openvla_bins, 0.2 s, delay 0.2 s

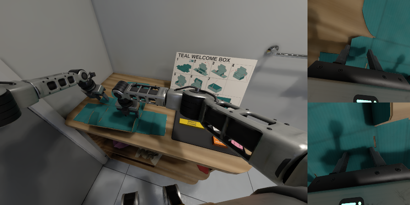R -128 73 595, 3 60 80, 98 14 -14, 60. L -326 -25 662, 13 47 87, 98 7 -18, 50. Base. Head -8 46. Camera 493, 0 -70 -72

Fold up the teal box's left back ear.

128 128 128 128 128 128 140 133 123 121 126 130 126 115 128 128 128 128 128
